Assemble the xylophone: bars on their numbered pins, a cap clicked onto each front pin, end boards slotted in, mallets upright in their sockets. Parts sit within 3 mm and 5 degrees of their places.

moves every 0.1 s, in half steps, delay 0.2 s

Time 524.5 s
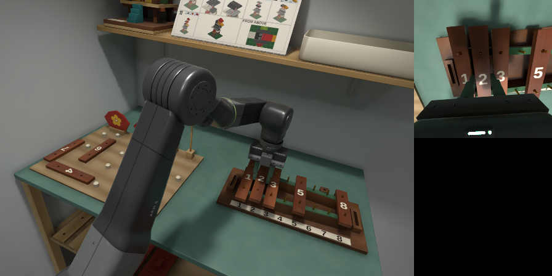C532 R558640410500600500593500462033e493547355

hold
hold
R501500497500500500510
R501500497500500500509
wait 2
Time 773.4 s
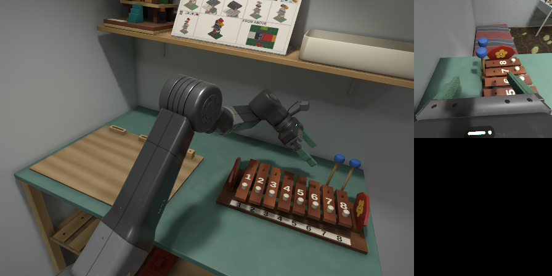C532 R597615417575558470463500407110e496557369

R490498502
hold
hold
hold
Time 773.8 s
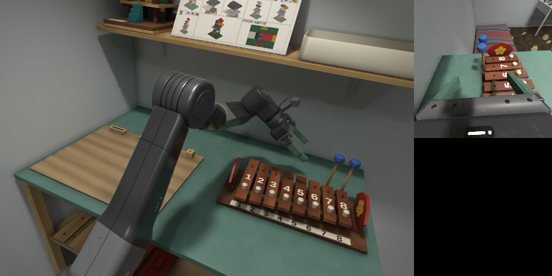C532 R592614419575558470463500407110e494556369

hold
hold
hold
hold
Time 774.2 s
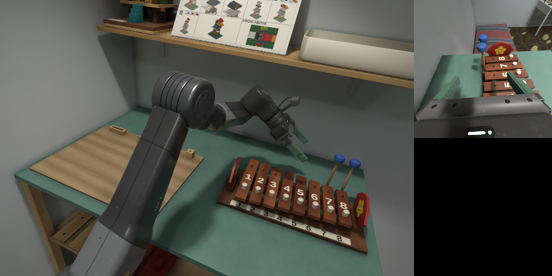C532 R592614419575558470463500407110e494556369

hold
hold
hold
hold
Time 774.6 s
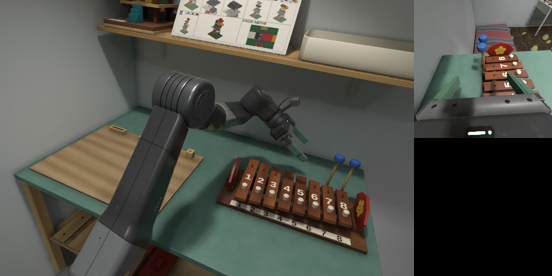C532 R592614419575558470463500407110e494556369

done
